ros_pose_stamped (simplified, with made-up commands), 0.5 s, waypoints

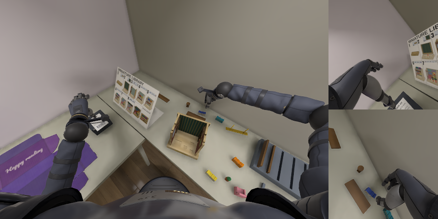R 600 -277 120, -9 1 -100, 99 -14 -9, 21, tips 15 22 124, 15 71 125, 6 44 75, -10 40 66, -22 39 60. L 500 397 215, 58 27 -77, -69 -32 -64, 96, tips 15 12 123, 21 -106 124, 4 -106 125, -13 -107 122, -28 -104 102. Base. Head 0 52. Camera 125 0 669, 62 0 -79, 0 -100 0
right_pose: {position: {x: 0.5997, y: -0.2768, z: 0.1199}, orientation: {x: -0.755, y: -0.654, z: 0.029, w: 0.034}}
right_gripper: {position: 0.0205}
right_thumb: {thumb_x: 0.0151, thumb_y: 0.0220, thumb_z: 0.1242}
right_index: {index_x: 0.0151, index_y: 0.0713, index_z: 0.1254}
right_middle: {middle_x: 0.0060, middle_y: 0.0437, middle_z: 0.0749}
right_ring: {ring_x: -0.0096, ring_y: 0.0400, ring_z: 0.0656}
right_little: {little_x: -0.0217, little_y: 0.0389, little_z: 0.0599}
left_pose: {position: {x: 0.4998, y: 0.3974, z: 0.2149}, orientation: {x: -0.792, y: 0.505, z: -0.183, w: 0.289}}
left_gripper: {position: 0.0960}
left_thumb: {thumb_x: 0.0150, thumb_y: 0.0120, thumb_z: 0.1231}
left_index: {index_x: 0.0211, index_y: -0.1057, index_z: 0.1242}
left_middle: {middle_x: 0.0040, middle_y: -0.1062, middle_z: 0.1253}
left_ring: {ring_x: -0.0126, ring_y: -0.1069, ring_z: 0.1215}
left_little: {little_x: -0.0282, little_y: -0.1044, little_z: 0.1022}
base: {forward: 0.0000, left: 0.0000, turn_left: 0.000}
head: {pan: 0.001, tilt: 0.908}

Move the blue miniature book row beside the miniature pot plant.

right_pose: {position: {x: 0.6009, y: -0.2760, z: 0.0496}, orientation: {x: -0.814, y: -0.573, z: 0.052, w: 0.072}}
right_gripper: {position: 0.0204}
right_thumb: {thumb_x: 0.0153, thumb_y: 0.0219, thumb_z: 0.1242}
right_index: {index_x: 0.0150, index_y: 0.0716, index_z: 0.1254}
right_middle: {middle_x: 0.0059, middle_y: 0.0429, middle_z: 0.0742}
right_little: {little_x: -0.0215, little_y: 0.0389, little_z: 0.0600}
left_pose: {position: {x: 0.4997, y: 0.3975, z: 0.2150}, orientation: {x: -0.792, y: 0.505, z: -0.183, w: 0.289}}
base: {forward: 0.0001, left: 0.0000, turn_left: 0.000}
